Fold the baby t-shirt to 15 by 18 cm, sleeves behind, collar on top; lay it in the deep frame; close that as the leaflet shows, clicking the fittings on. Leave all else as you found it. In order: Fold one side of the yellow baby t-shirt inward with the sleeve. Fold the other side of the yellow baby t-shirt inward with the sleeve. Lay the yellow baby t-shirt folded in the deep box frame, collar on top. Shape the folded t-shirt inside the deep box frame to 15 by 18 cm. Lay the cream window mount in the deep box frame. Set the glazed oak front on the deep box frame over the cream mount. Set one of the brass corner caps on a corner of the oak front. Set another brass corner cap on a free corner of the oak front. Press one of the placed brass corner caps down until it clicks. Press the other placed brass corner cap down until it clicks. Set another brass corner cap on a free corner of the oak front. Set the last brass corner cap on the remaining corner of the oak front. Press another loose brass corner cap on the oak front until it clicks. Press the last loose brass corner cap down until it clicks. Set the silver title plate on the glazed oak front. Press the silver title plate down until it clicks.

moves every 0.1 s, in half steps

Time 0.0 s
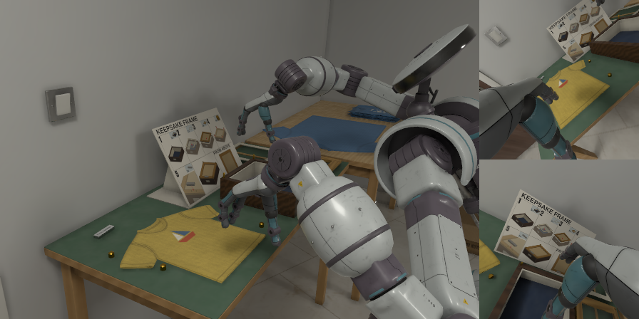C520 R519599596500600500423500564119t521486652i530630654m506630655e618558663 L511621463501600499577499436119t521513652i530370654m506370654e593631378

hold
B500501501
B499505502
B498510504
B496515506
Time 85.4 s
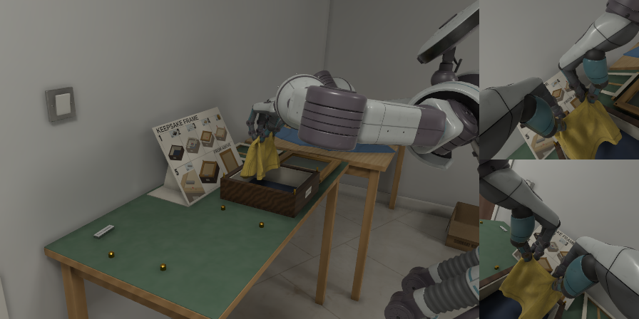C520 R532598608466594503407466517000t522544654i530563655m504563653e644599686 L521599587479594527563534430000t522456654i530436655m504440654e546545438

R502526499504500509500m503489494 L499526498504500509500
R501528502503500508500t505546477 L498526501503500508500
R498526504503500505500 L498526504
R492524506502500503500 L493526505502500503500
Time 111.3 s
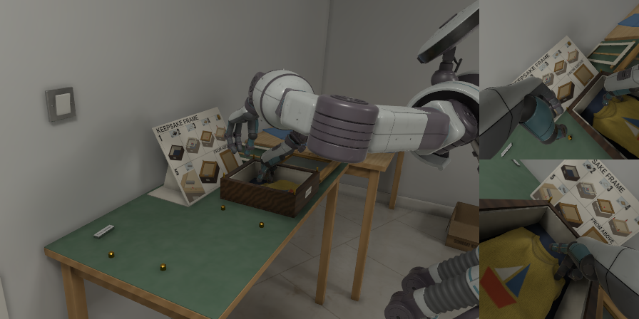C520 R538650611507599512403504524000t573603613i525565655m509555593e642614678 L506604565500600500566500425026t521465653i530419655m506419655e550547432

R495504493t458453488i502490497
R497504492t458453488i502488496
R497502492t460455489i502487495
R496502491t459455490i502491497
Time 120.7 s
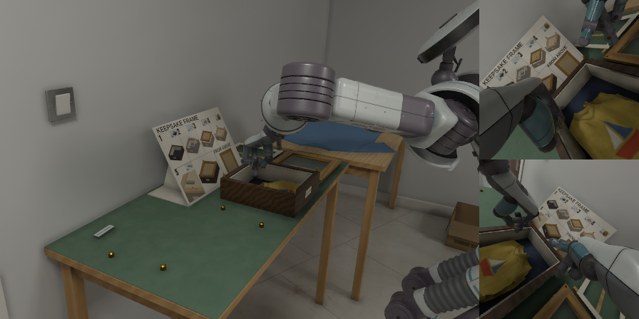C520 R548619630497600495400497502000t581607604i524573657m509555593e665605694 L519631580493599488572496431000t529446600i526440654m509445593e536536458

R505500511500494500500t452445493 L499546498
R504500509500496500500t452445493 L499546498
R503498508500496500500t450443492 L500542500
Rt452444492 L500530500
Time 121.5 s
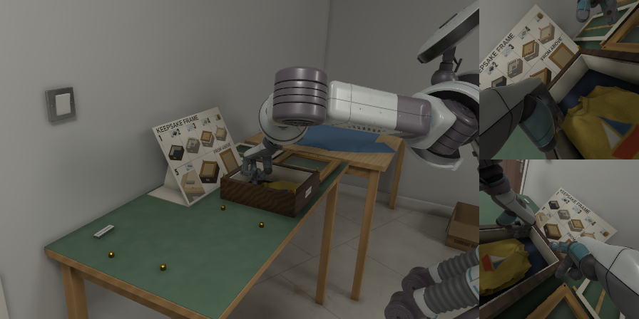C520 R549619632497600496400497498000t578606608i524572657m509555593e667605695 L519642580493599488572496431000t529446600i526440654m509445593e534539462

Rt461448486i499499499 L500502500
Rt457446491i498500499 L500506500
Rt455445493 L500510500
Rt453444492i499500499 L502510499
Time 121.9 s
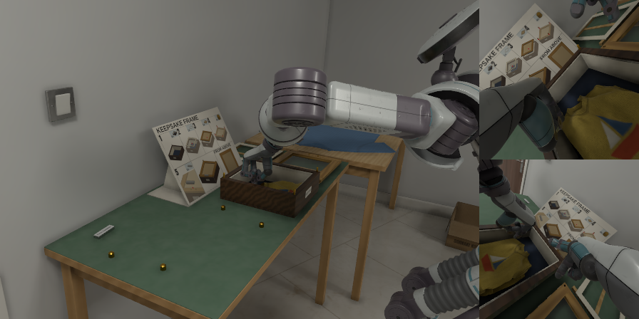C520 R549619632497600496400497499000t581607604i524571656m509555593e667605695 L519643580493599488572496431000t529446600i526440654m509445593e533539462

Rt453444492i499501499 L502510499
Rt454445493 L500512497
Rt454445493 L499512498
Rt454445493 L500512500
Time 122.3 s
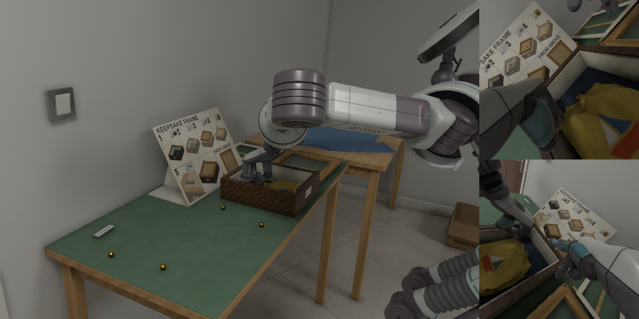C520 R549619632497600496400497498000t581607604i524571656m509555593e667605695 L519645579493599488572496431000t529446600i526440654m509445593e533540462

Rt452443492 L500512500
Rt454444492 L500512500
Rt453445493 L500510500
Rt454445492i500501499 L500510500
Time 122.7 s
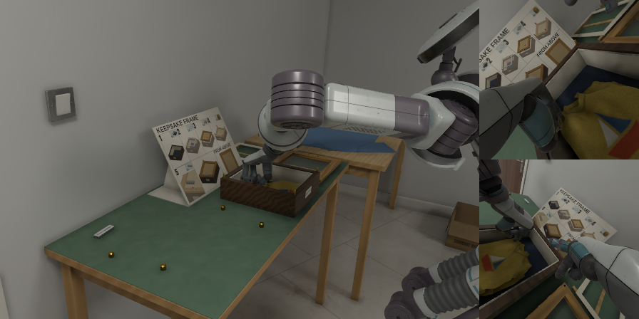C520 R549619632497600496400497498000t581607604i524571656m509555593e667605695 L519647579493599488572496431000t529446600i526440654m509445593e532541463

Rt453445493 L500512500e497512500
Rt453445493 L500512500
Rt451443491 L500512500
Rt453445493 L500510500
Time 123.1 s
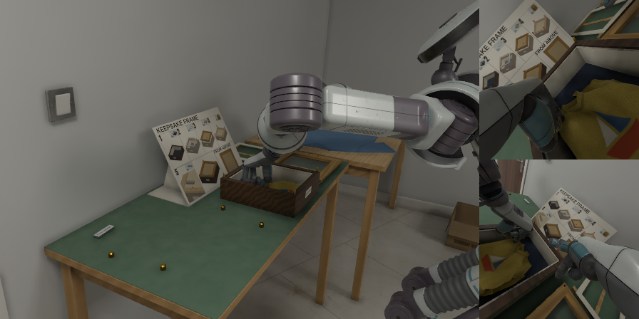C520 R549619632497600496400497498000t581607604i524570656m509555593e667605695 L519650579493599488572496431000t529446600i526440654m509445593e532543463

Rt453445493 L500510500
Rt453444492 L500510500
Rt453445493 L500512500
Rt451443492 L500512500
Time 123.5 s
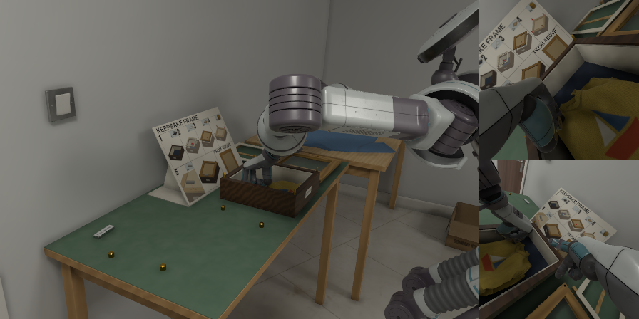C520 R549619632497600496400497499000t581607604i524570656m509555593e667605695 L519652579493599488572496431000t529446600i526440654m509445593e531544464

Rt451443492 L500512500
Rt453445493 L500500500
Rt453444492
Rt453445493
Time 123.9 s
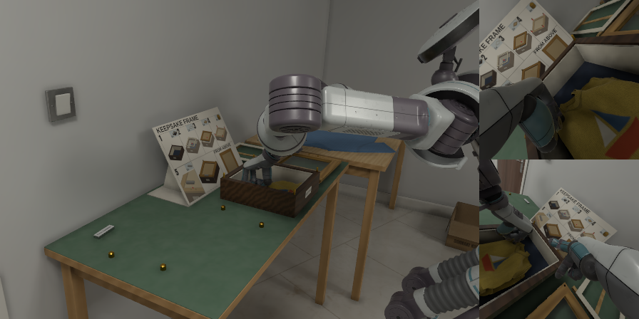C520 R549619632497600496400497498000t581607604i524570656m509555593e667605695 L519652579493599488572496431000t529446600i526441654m509445593e531544464

Rt451443491
Rt452445493
Rt452444492i501501500
Rt453445493
Rt451443492 L502502503
Rt451443491 L502502506
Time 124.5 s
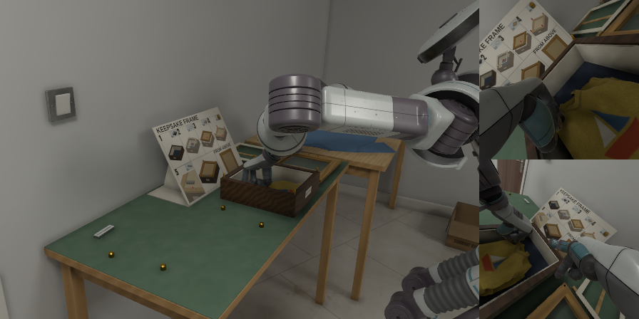C520 R549619632497600496400497498000t580607605i525571657m509555593e667605695 L519652580493599488572496431000t529446600i526441654m509445593e531544465

Rt454445491i499501499 L502502510i500499500
Rt459447486 L502502510
Rt461449485i499500499 L502502510
Rt460447484i499500499 L501502509i500498501
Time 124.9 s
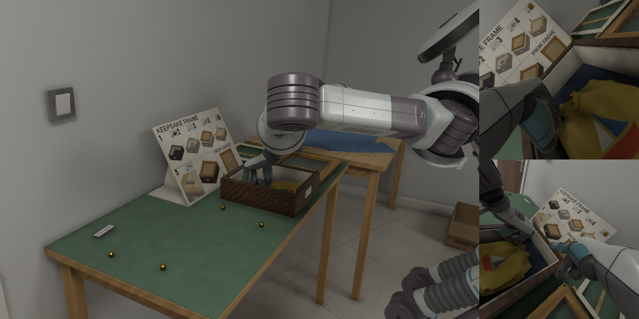C520 R549619632497600496400497499000t575604611i524572657m509555593e667605695 L520652581493599488572496431000t529446600i526441653m509445593e531543467

Rt461449486 L501502509
Rt462449486i498499499 L501502509
Rt460447485 L502502510
Rt461449488 L502502510
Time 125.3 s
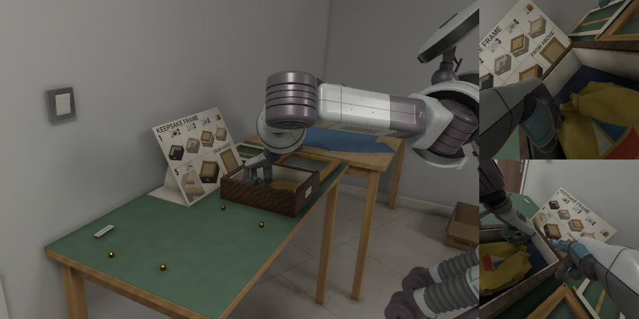C520 R549619632497600496400497499000t581607604i524570656m509555593e667605695 L520652584493599488572496431000t529446600i526440654m509445593e530543469

Rt458446491 L502502510i499499500
Rt455444492 L501504509
Rt454444492 L501504509
Rt455445493 L501502509
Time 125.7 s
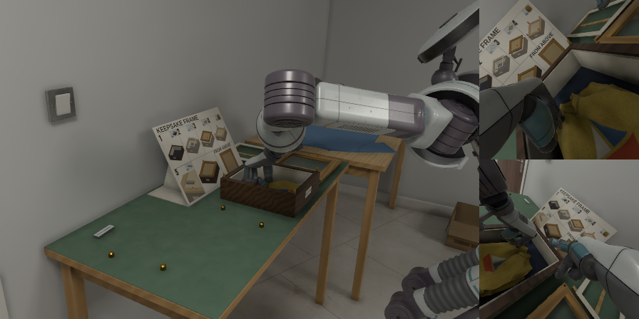C520 R549619632497600496400497498000t581607604i524570656m509555593e667605695 L520652585493599488572496431000t529446600i526441653m509445593e529542471

Rt454444492i498501499 L502502510
Rt455445493 L502502510
Rt453444492i499501499 L501502509i499498501
Rt453443492 L501502509
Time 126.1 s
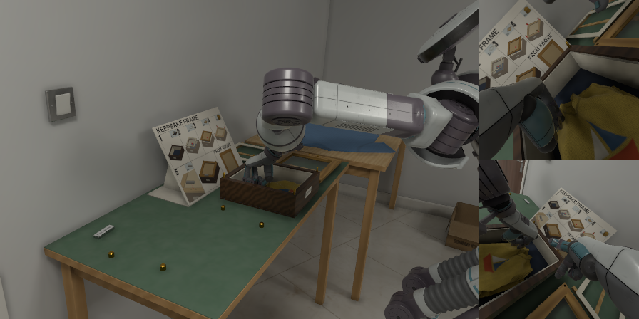C520 R549619632497600496400497499000t581607604i524570656m509555593e667605695 L521652587493599488572496431000t529446600i526441654m509445593e529542474

Rt454445492 L501502509
Rt454445493 L502504510
Rt454445493
Rt454445493
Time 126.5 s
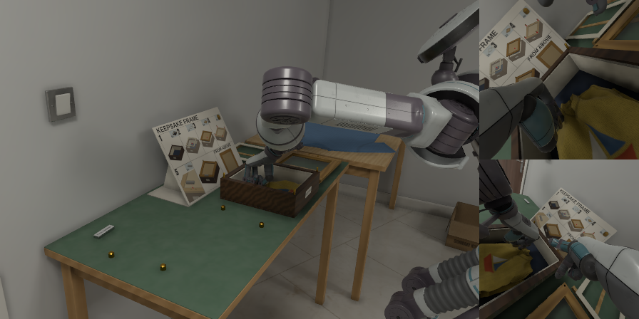C520 R549619632497600496400497498000t581607604i524570656m509555593e667605695 L521652589493599488572496431000t529445600i526441653m509445593e528541476

Rt452443492
Rt452443491
Rt453445493i500501500
Rt453445493
Rt453445492 Li499497501
Rt451443492 L500498500
Rt451443492 L498490501i499499500
Rt453445493 L496484501i499498501
Rt453445493 L496480501i500501500
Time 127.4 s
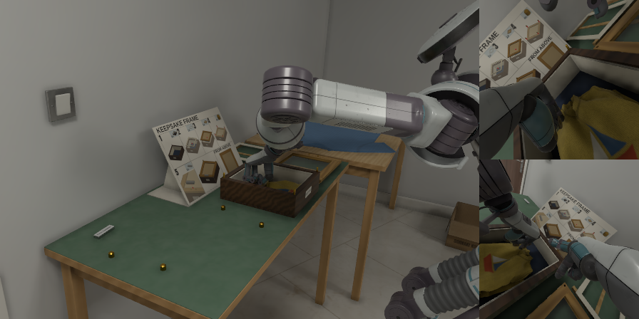C520 R549619632497600495400497499000t581607604i524570656m509555593e667605695 L521651589493599488572496431000t529445600i526439654m509445593e528541475

Rt452444492 L496478498
Rt451443492 L496478498
Rt451443491 L495478496i500501500
Rt452445493 L494480495i500501500
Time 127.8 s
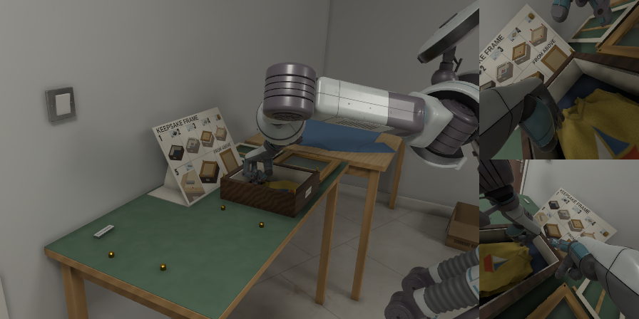C520 R549619632497600495400497499000t581607604i524570656m509555593e667605695 L520646588493599488572496431000t529445600i526439654m509445593e529539473

Rt452444492 L493480490
Rt451443492 L492480489
Rt451443491 L494480487
Rt454446491 L492482489
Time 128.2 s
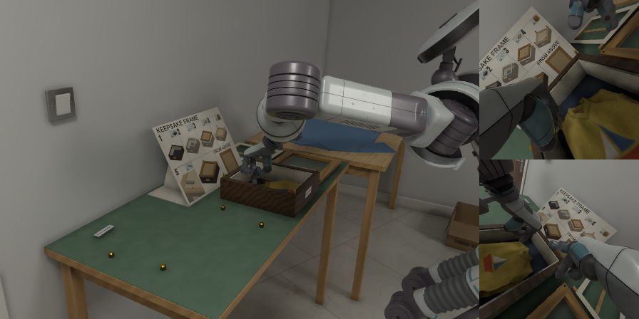C520 R549619632497600495400497498000t576605610i524571657m509555593e667605695 L519642586493599488572496431000t529445600i526440654m509445593e531537469

Rt459448487 L492482489
Rt459447484i499500499 L494482487
Rt461449485 L494482487
Rt462449486 L494482487
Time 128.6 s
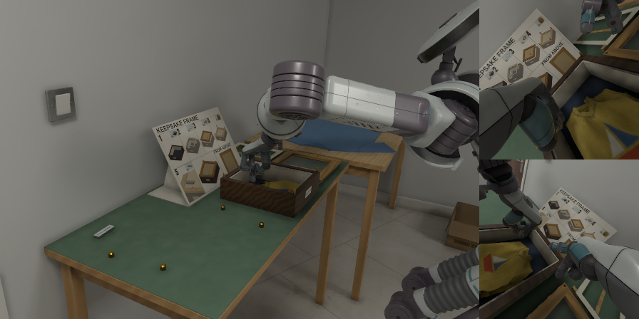C520 R549619632497600495400497498000t576605610i524572657m509555593e667605695 L517638584493599488572496431000t529445600i526440654m509445593e533536465

Rt459447486i498499499 L495482489
Rt456445491 L495482489
Rt456446493i498500499 L492482489
Rt456446494 L492482486
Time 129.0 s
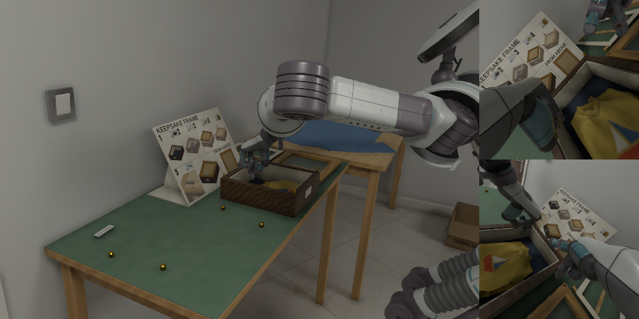C520 R549619632497600495400497498000t581607604i524570656m509555593e667605695 L516635582493599488572496431000t529445600i526440654m509445593e534536462

Rt455445493 L494484487
Rt453444492i499501499
Rt453443492 L499498498
Rt454445493
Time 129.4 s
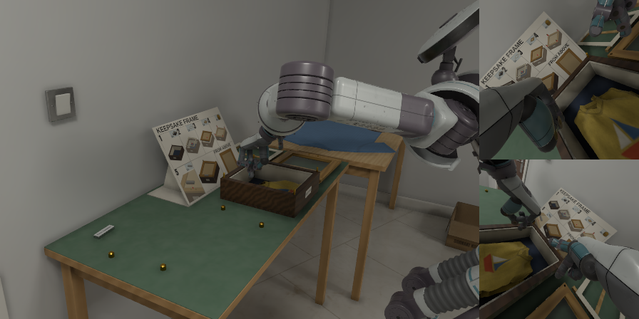C520 R549619632497600496400497499000t581607604i524570656m509555593e667605695 L515633580493599488572496431000t529445600i526440654m509445593e535536459

Rt452443492
Rt454445493
Rt452444492
Rt452443492
Rt453444492
Rt453445493i500501500
R505496514500498500500t453445493 L507498507503498498500
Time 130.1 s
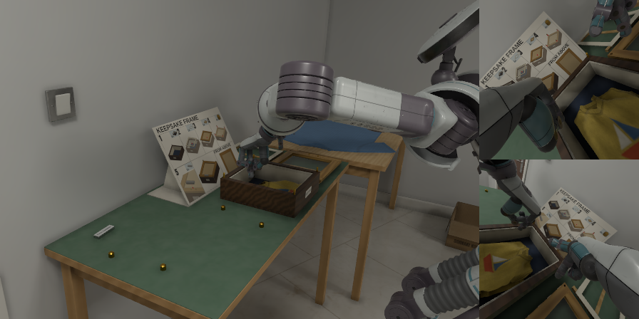C520 R549619632497600496400497498000t581607604i524570656m509555593e667605695 L515633580493599488572496431000t529445600i526440654m509445593e535536459

R512492531502494499500t453445493 L516494516507496495500
R518488546502492499500t451443492 L523492523509494496500
R517488549502490499500t451443491 L527492525509494496500
R516488547502490499500t453445493 L527496525511494495500
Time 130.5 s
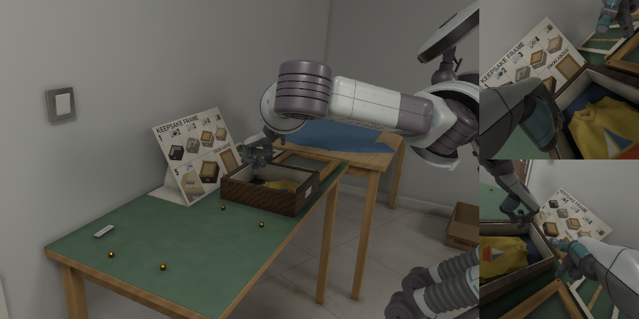C520 R552617641498600497400498492000t581607604i524570656m509555593e673603698 L520631585497600494575498434000t529445600i526440654m509445593e535535461

R513488542503492498500t453445493 L527496525511494495500e494508509
R513490542503492498500t451443492 L527498525511494495500e493510507
R512492541502492499500t453445493 L529500524510494493500
R512494541502492499500t454445491 L527500525510494493500
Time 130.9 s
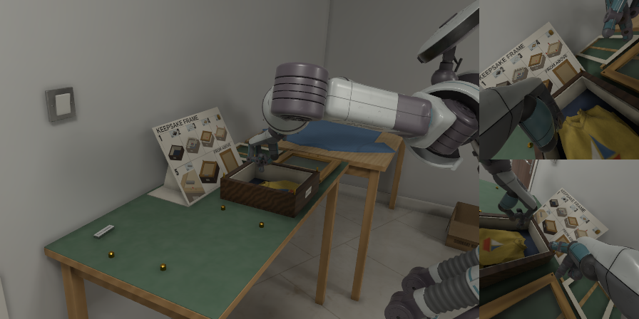C520 R555615650499600498401499487000t575604611i524571657m509555593e678601700 L526631590501600501578500437000t529445600i526440654m509445593e533537463

R510496539502492499500t459448486i499500499 L530500525511494495500
R509496537502490499500t461448485 L530500525511494495500
R508498536502490499500t462449486 L530500525511494495500
R507498534502490499500t462449486i498499499 L533500526510492493500
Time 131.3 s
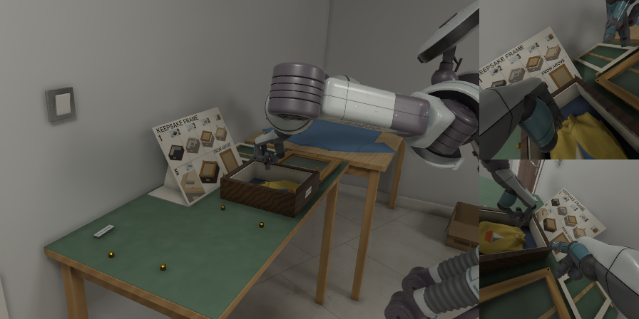C520 R557614657500600500402500480000t578606607i524571657m509555593e682600702 L532631596504600509580502441000t529445600i526440654m509445593e532537467

R506500533502490499500t459447486 L537506528511492492500
R504500534500490500500t456445491i498500499 L540508528513492491500
R504500534500488500500t456446493e513494505 L540510528513492491500
R503500532500488500500t456445493e513492505 L540512528511492492500
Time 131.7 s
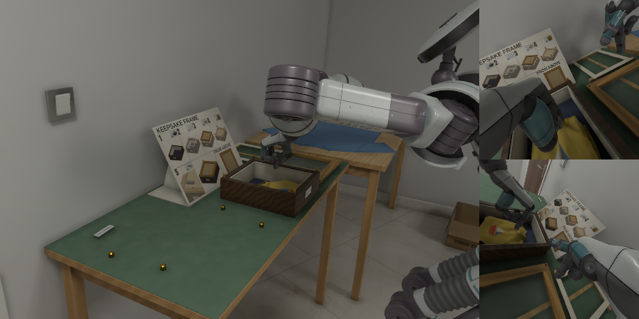C520 R558614663500600500404500473000t581607604i524570656m509555593e684599702 L539632601509598516584501445000t529445600i526440654m509445593e530539471

R504500529500490500500t455446494 L537514528511492492500
R502500528500490500500t454444492 L531516523513492491500
R503500525500488500500t453444492i499501499 L524520517512492489500
R501500522500490500500t454445493 L515524514510492493500
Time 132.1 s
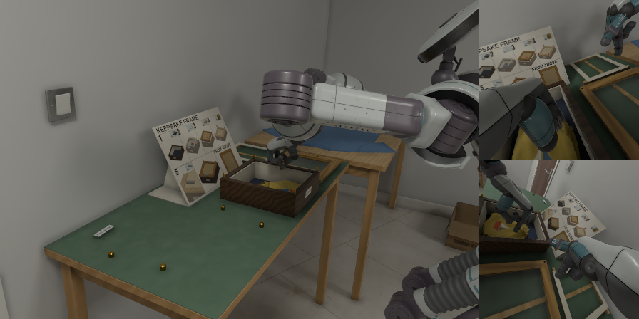C520 R559614669500600500407500464000t581607604i524570656m509555593e686598703 L547636607515596526587500451000t529445600i526440654m509445593e528542476

R500500517500494500500t454445493 L508530511
R500502517500496500500t454445493 L506540508e491528519
R500500514500494500500t454445493 L503546505e492532516
Rt452443492 L501538502
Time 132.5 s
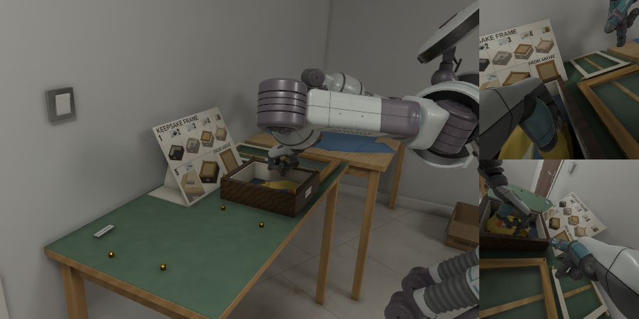C520 R559615672500600500408500461000t581607604i524570656m509555593e686598703 L548643608515595527588500452000t529445600i526440654m509445593e526548480

R500498503t452443491
Rt453445493 L500504500
Rt454445493i500501500
Rt453445492
Rt451443492 L500502500
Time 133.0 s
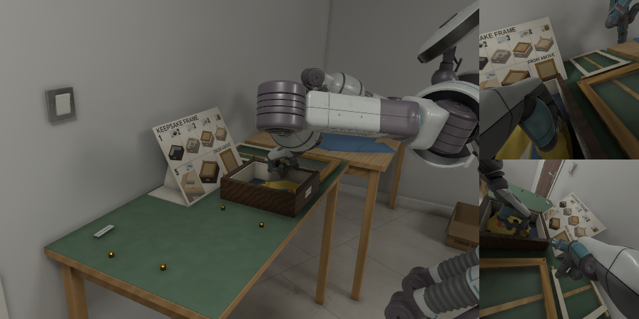C520 R559614673500600500408500461000t581607604i524570656m509555593e686598703 L548645608515595527588500452000t529445600i526440654m509445593e526549480

Rt451443492 L502504499
Rt453445493 L504508499
Rt453445493 L506510498
Rt453444492 L506512498
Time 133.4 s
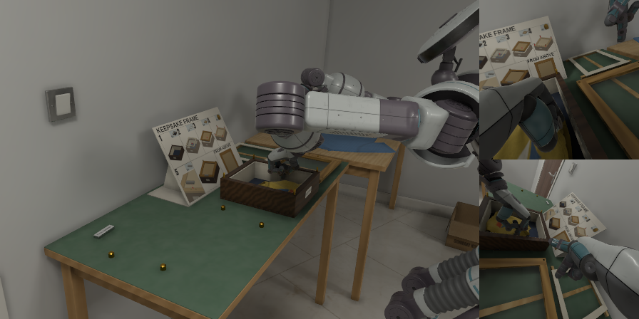C520 R559614673500600500408500461000t581607604i524570656m509555593e686598703 L548646608514595527588500452000t529445600i526440654m509445593e525550481

Rt451443492 L504510499
Rt451443491 L503510500
Rt452445493 L502510499
Rt451443492 L500510500
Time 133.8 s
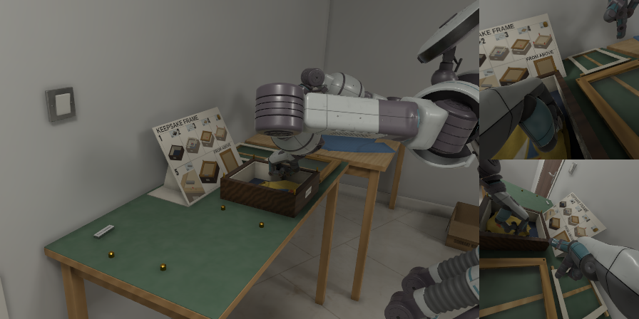C520 R559614673500600500408500461000t581607604i524570656m509555593e686598703 L549648608515595527588500452000t529445600i526440654m509445593e525551481

Rt453445493 L500510500
Rt454446491 L500510500
Rt457446485 L500512500
Rt461449486i499500499 L500512500
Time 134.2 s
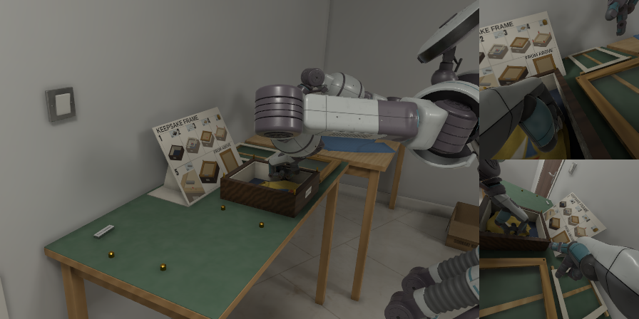C520 R559614673500600500408500461000t575604611i524572657m509555593e686598703 L549650608515595527588500452000t529445600i526440654m509445593e525552482

Rt460447484 L500512500
Rt461448487 L500510500
Rt457447492i498500499 L500510500
Rt456446493 L500510500
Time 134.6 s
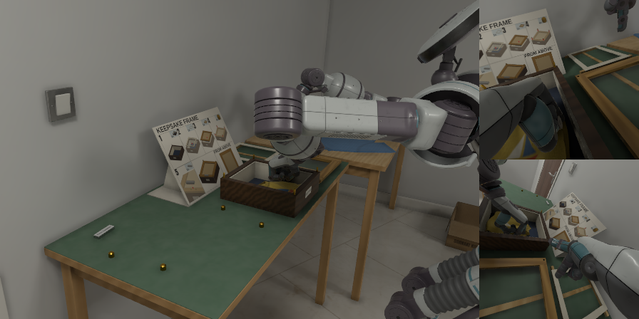C520 R559614673500600500408500461000t581607604i524571656m509555593e686598703 L549652608515595527588500452000t529445600i526440654m509445593e525553483

Rt453444492 L500512500
Rt453444492i499501499 L500500500
Rt455446494
Rt454445493
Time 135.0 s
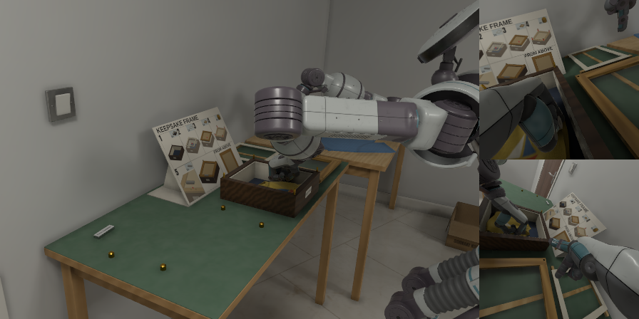C520 R559614673500600500408500461000t581607604i524570656m509555593e686598703 L549653608514595527588500452000t529445600i526441653m509445593e525553483

Rt454445493 Li500501500
Rt452443492
Rt452443492 Li500499500
Rt453445493 L499500498
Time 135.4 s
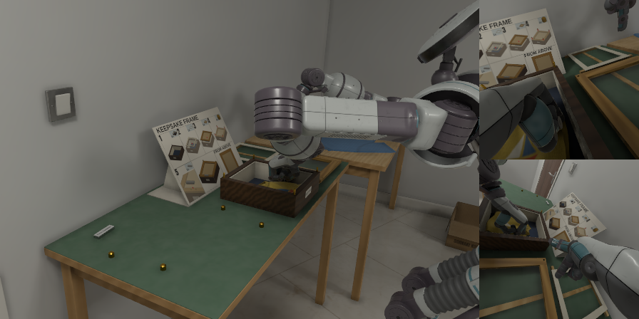C520 R559614673500600500408500461000t581607604i524570656m509555593e686598703 L549653608515595527588500452000t529446600i526441654m509445593e525553483

Rt454445493i500501499 L497502495
Rt454445493 L495502493
Rt452443492 L495502493
Rt453444492 L495502493i499498501
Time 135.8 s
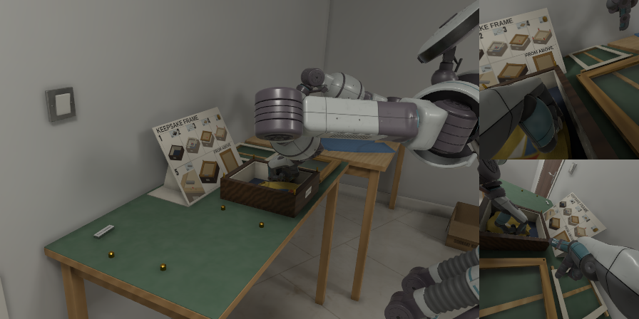C520 R559614673500600500408500461000t581607604i524570656m509555593e686598703 L548653607515595527588500452000t529446600i526441653m509445593e525554481

Rt453445493 L495502493
Rt453445492 L496502491499502498500
Rt453445493 L496504491i500499500
Rt453445493 L496504491
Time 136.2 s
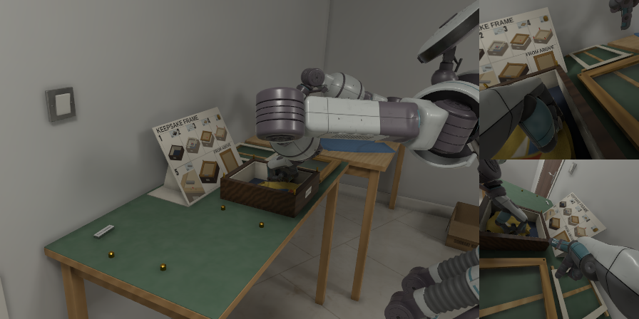C520 R559614673500600500408500461000t581607604i524570656m509555593e686598703 L548653606515595527587500451000t529446600i526440654m509445593e525553479

Rt451443491 L494502492
Rt453445493 L494502492i499498501
Rt453445493 L497504492
Rt453444492 L498504494
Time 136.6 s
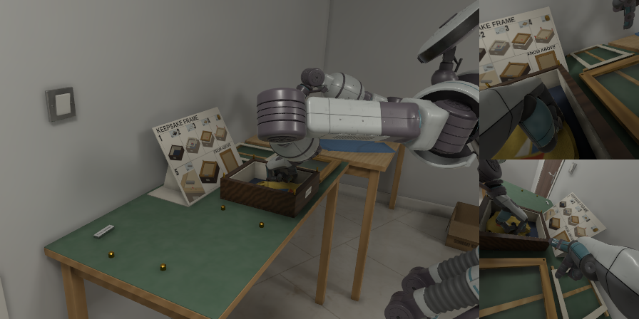C520 R559614673500600500408500461000t581607604i524570656m509555593e686598703 L547653604515595527587500451000t529446600i526440654m509445593e526553477

Rt453445493 L499504496
Rt451443492
Rt451443492 L499504498
Rt452445493 Li500499500
Rt452444492i501501500 L500500500
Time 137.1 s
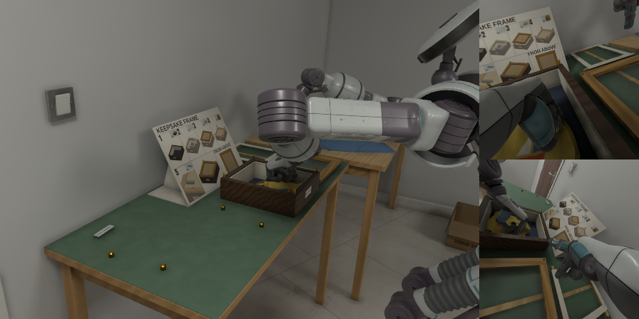C520 R559614673500600500408500461000t581607604i524570656m509555593e686598703 L546653603515595527587500451000t529445600i526440654m509445593e526553476

Rt452445493 L502490503
Rt451443491 L506480508i500501500
Rt452445493 L504470509i500503499
Rt451443491 L501464504i500502500
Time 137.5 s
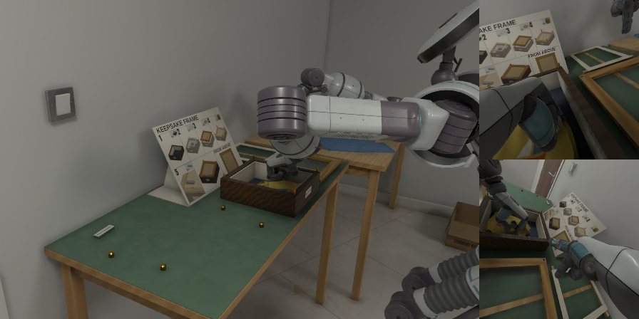C520 R559614673500600500408500461000t581607604i525571657m509555593e686598703 L547649605515595527587500451000t529445600i526440654m509445593e526551477

Rt452445492 L497460500
Rt452444492 L494460499
Rt452445493 L493466500i500499500
Rt452445493 L490472500497502502500
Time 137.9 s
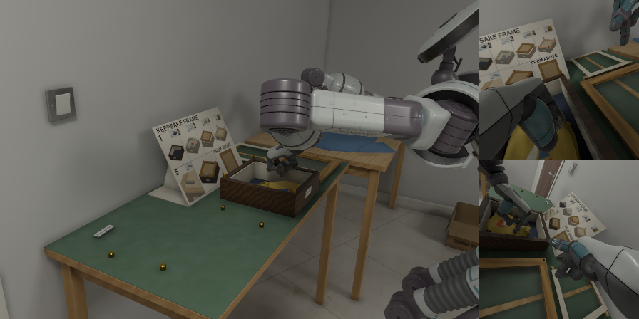C520 R559614673500600500408500461000t581607604i525571657m509555593e686598703 L546642605515595527587500451000t529445600i526441653m509445593e527547475

Rt450443492 L488476496493504505500
Rt452444492 L481476494493506507500i500502500
Rt454445491i499501499 L479480491492508506500i500503499
Rt457446485 L475480488492508506500i500502500
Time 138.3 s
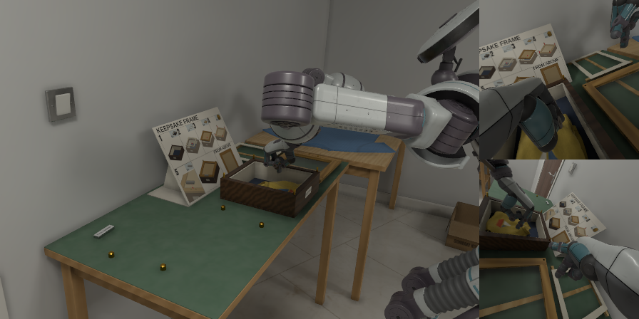C520 R559614673500600500408500461000t575604611i524571657m509555593e686598703 L542637603513597522585501448000t529445600i526442653m509445593e529542473

Rt461449486i499500499 L472480485492508506500i500499501
Rt460447484i499500499 L468482483490506507500i500501500
Rt460448486 L466484480490506507500i500499500
Rt457446491i498500499 L466486480492508506500
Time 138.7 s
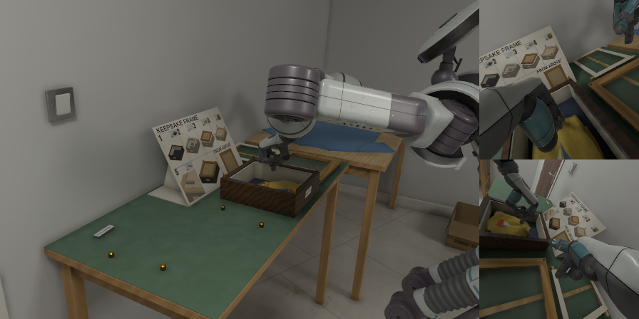C520 R559614673500600500408500461000t581607604i524571656m509555593e686598703 L537634600510598516583501444000t529445600i526441654m509445593e531538470

Rt455446493 L466488480493508507500
Rt453444492i499501499 L465490478493506507500i500499500e509500481
Rt453444492 L466492480490506507500
Rt454445493 L467494481490506507500
